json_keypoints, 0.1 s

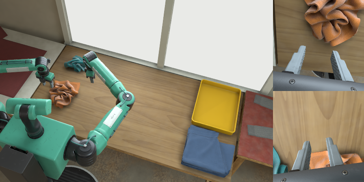R 659 -5 177, -1 -1 -100, -98 -17 1, 30. L 502 249 189, 0 0 -100, -1 -100 0, 49. Base. Camera -452 -659 1780, 57 17 -81, 33 -94 3
{"right": {"points": [661.0, -3.8, 297.1, 684.0, -0.5, 176.7, 634.7, -9.1, 177.5]}, "left": {"points": [501.9, 249.0, 308.9, 501.2, 214.7, 188.8, 502.2, 284.1, 189.0]}, "base": [0.0, 0.0, 0.000]}

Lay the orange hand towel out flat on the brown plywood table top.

{"right": {"points": [660.3, -4.3, 297.5, 683.4, -0.9, 177.1, 634.2, -9.5, 177.8]}, "left": {"points": [501.3, 248.5, 309.3, 500.7, 214.3, 189.2, 501.6, 283.7, 189.5]}, "base": [2.8, 48.8, 0.000]}
